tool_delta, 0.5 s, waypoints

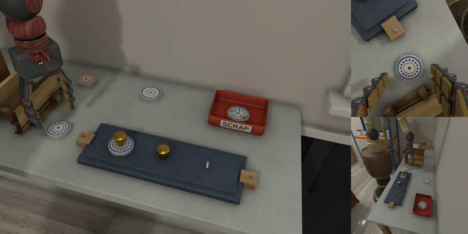R -285 519 578, 0 100 -1, -72 -1 -69, 78. Camera 585, 2 68 74, 100 -3 0

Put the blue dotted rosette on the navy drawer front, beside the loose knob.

R502500543
